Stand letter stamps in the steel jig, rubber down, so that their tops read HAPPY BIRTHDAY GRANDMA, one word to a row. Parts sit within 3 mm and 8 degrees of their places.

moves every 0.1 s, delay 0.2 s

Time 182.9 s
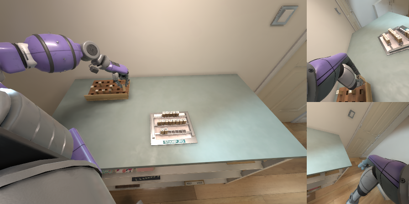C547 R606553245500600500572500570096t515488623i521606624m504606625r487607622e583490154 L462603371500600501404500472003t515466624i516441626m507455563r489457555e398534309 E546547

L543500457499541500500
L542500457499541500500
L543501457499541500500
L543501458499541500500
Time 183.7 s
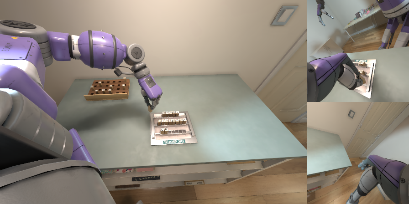C547 R606552245500600500572500570096t515488623i521606624m504606625r487607622e583490154 L499604334500600500441500581002t515466624i516441626m507455563r489457555e424531330 E546547

L533507466500531500500e553501516
L526506473500524500500e545499511
L517505482500516499500
L509503491499509499500
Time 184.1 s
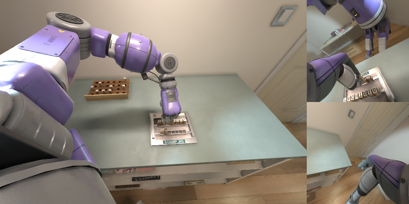C547 R606553245500600500572500570096t515488623i521606624m504606625r487607622e583490154 L513606319500600501485499599002t515466624i516441626m507455563r489457555e447530338 E546547

L504501496499504500500
hold
hold
hold
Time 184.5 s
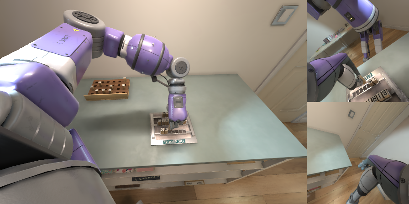C547 R606552245500600500572500570096t515488623i521606624m504606625r487607622e583490153 L516607316500600500494500600002t515466624i516441626m507455563r489457555e451530339 E546547

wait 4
L501502501
L501505503499500500500
L501510503
L500513501
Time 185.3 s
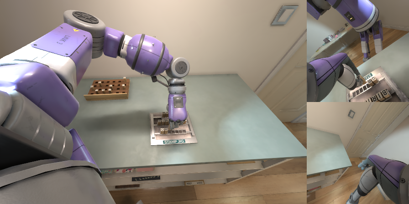C547 R606552245500600500572500570096t515488623i521606624m504606625r487607622e583490153 L516607317500600500494500600002t515466624i516441626m507455563r489457555e452531339 E546547

L500514501
L500514500
L500513500
L500511500
